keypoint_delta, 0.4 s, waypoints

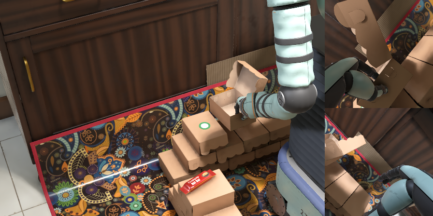R 419 983 1416, 0 100 0, -41 0 91, 81, tips 13 -10 103, 18 89 104, 3 90 105. L 212 1151 1373, -6 98 20, 26 21 -94, 0, tips 13 -36 104, 18 -44 105, 1 -42 105. Camera 1397, -3 62 78, 100 5 0

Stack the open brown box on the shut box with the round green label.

R500500500500500500500500500 L500495500500500501500500501t503479490i499513494m503509495
